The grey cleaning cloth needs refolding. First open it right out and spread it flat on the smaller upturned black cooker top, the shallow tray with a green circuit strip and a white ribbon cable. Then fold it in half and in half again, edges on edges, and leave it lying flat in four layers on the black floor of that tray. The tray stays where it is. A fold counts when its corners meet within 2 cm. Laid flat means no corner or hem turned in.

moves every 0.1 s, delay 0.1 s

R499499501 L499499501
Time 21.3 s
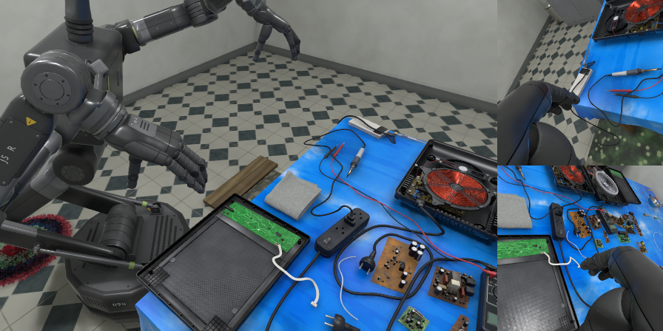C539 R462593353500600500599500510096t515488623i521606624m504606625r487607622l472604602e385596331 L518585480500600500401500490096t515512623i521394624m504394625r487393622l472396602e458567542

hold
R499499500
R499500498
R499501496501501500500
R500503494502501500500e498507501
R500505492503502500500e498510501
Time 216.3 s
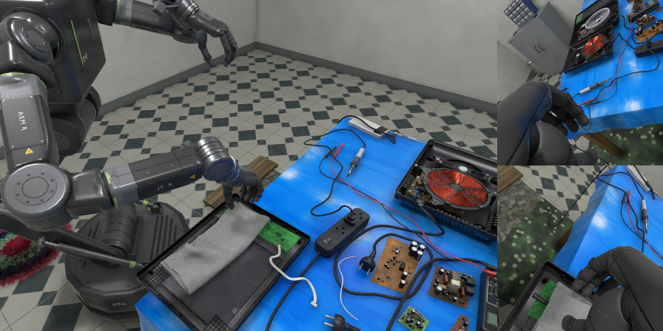C539 R491651399496600495563507577032t515523624i521570625m504570626r488571622l473573609e412594345 L477585471517598495404517524029t515475624i521432625m504432625r488431622l472429609e443583547

hold
hold
hold
R499498500
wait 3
R499504501
R499509502
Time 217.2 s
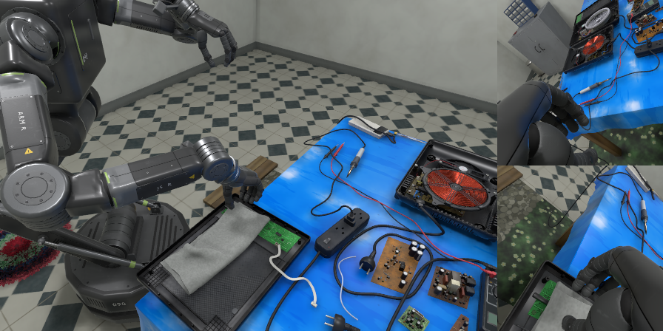C539 R491651399496600495563506577032t515523624i521570625m504570626r488571622l473573609e412594345 L477585471517598495404517524029t515475624i521432625m504432625r488431622l472429609e443583547

R499513503
R499512503501500499500
R499510503
R499507502
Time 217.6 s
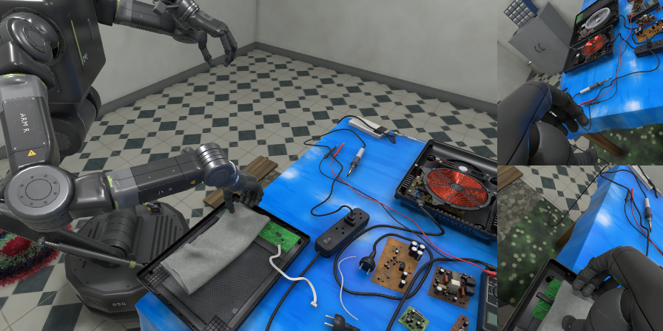C539 R491656400496600496563506577032t515523624i521570625m504570626r488571622l473573609e412596346 L478585471517598495404517524029t515475624i521432625m504432625r488431622l472429609e443583547

R499504501
R499503500
hold
hold
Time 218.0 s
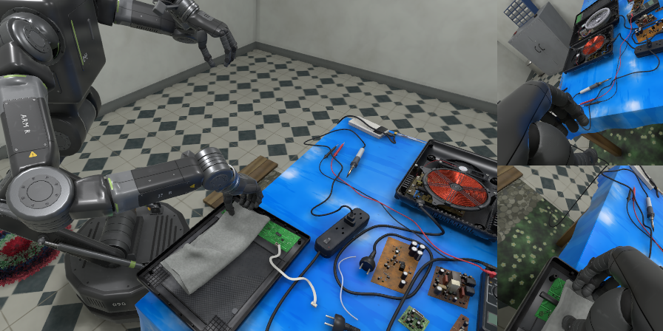C539 R491658400497600496563505577032t515523624i521570625m504570626r488571622l473573609e411597347 L477585471517598495404517524029t515475624i521432625m504432625r488431622l472429609e443583547

R499499501
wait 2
R499499500t500506500i500495500m500494500r500495500l500495500
hold
R498499499i500495500m500494500r500495500l500495500
R498499499t500505500i500495500m500494500r500494500l500495500
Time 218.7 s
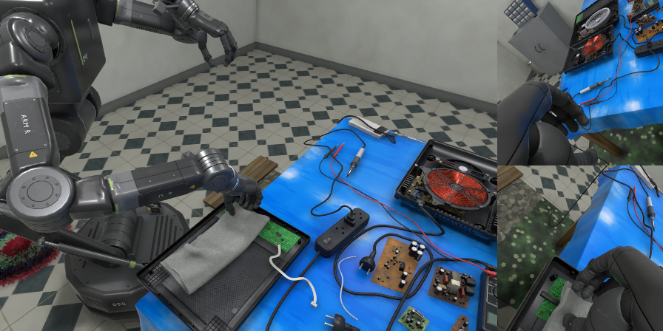C539 R491658400497600496563505577025t515527625i521567625m504566626r488567622l473569609e411597347 L477585471517598495404517524029t515475624i521432625m504432625r488431622l472429609e443583547

R498499499t500505500i500495500m500494500r500494500
R498499499i500495500m500494500r500494500l500496500
R498498499t500505500i500495500m500494500r500494500l500496500
R498498499t500506500i500495500m500494500r500494500l500496500
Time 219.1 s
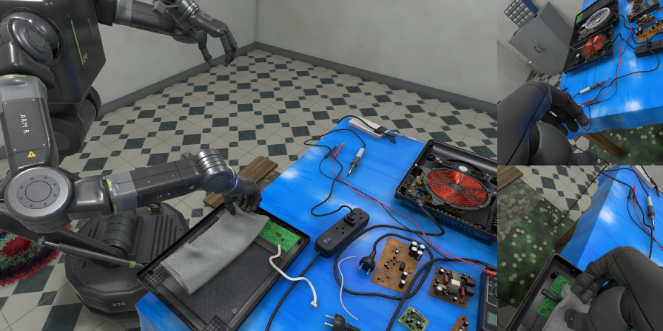C539 R490658400497600496563505577014t515532625i521561626m504559626r488560622l473564609e411597346 L477585471517598495404517524029t515475624i521432625m504432625r488431622l472429609e443583547

Rt500506500i500494500m500494500r500494500l500496500
R498499500t500507499i500494500m500493499r500494500l500496500
R498498500t500509499i500493500m500492499r500494500l500496500
R498498499t500504499i500492499m500492498r500494499l500496500
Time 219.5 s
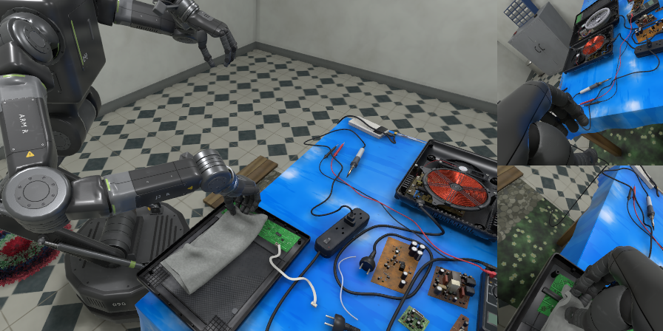C539 R490658399497600496563505577007t515534626i521556626m504555627r488553622l472559609e410597346 L477585471517598495404517524029t515475624i521432625m504432625r488431622l472429609e443583547

R498497500i500491498m500497498l500496500
R499497500t500515496i499492497m501494497l500492500
R499495501t501523493i499491496m501493496r500499500
R499493500t502528491i498489495m501491496
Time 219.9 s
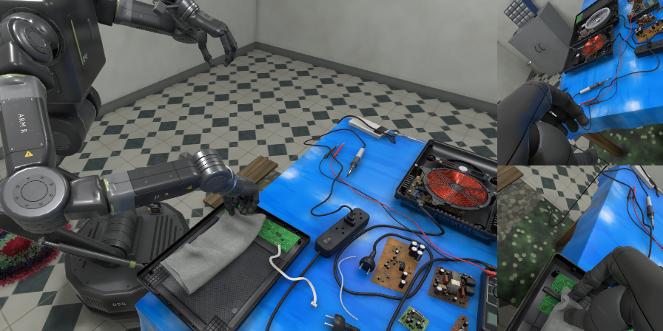C539 R490658399497600496563505577005t515532626i522551626m504552627r487547621l472554609e410596345 L477585471517598495404517524029t515475624i521432625m504432625r488431622l472429609e443583547

R499491501
R499491501
R499493501
hold
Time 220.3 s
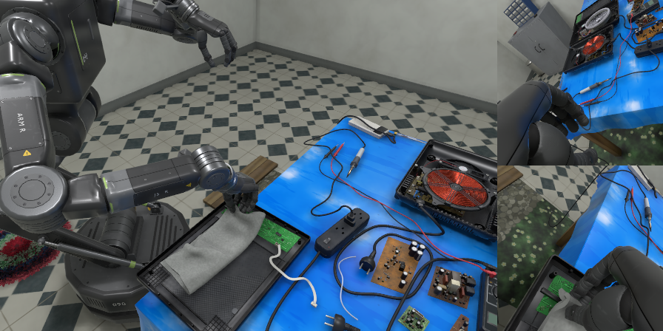C539 R490655399497600496563505577003t515535626i520553626m504552627r487547622l472549609e410595345 L477585471517598495404517524029t515475624i521432625m504432625r488431622l472429609e443583547

hold
hold
R502501501
R504503502
R505504502
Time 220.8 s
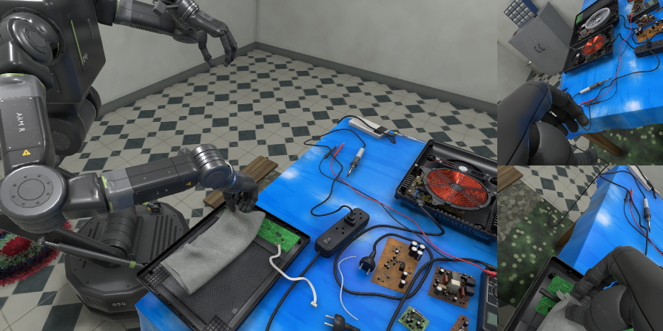C539 R490655399497600496563505577003t515535626i520553626m504552627r487547622l472549609e410595345 L477585471517598495404517524029t515475624i521432625m504432625r488431622l472429609e443583547

R505504502
R505504502
R505503502
R503501502
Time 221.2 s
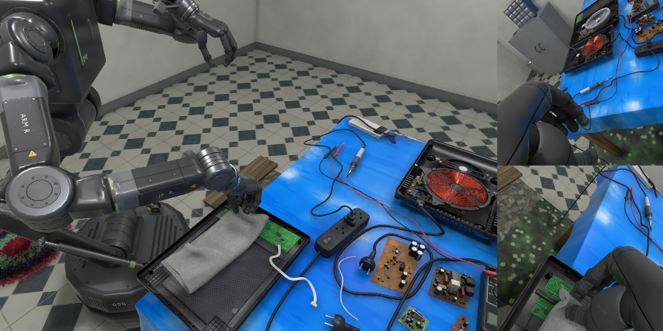C539 R492657399497600496563505577003t515535626i520553626m504552627r487547622l472549609e412597347 L477585471517598495404517524029t515475624i521432625m504432625r488431622l472429609e443583547

R501500501
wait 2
Rt502524492m500491496
Rt501516494i500494497m500497497r499506501l499506501
R500498502t500500497i501509500m500509498r499514501l498514501
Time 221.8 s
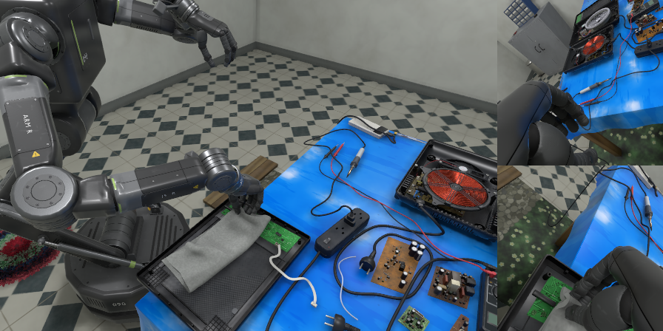C539 R493658400497600496563505577003t515535626i520553626m504552627r487547622l472549609e412598347 L477585471517598495404517524029t515475624i521432625m504432625r488431622l472429609e443583547

R500497502t500490498i501514500m501513499r500517500l500521501
R500496502t500487499i500514499m500515499r500519500l501515500
R500495501t500488500i500510499m500511500r501511499l501508499
R500491500t500495500i500504499m500505499l501504499
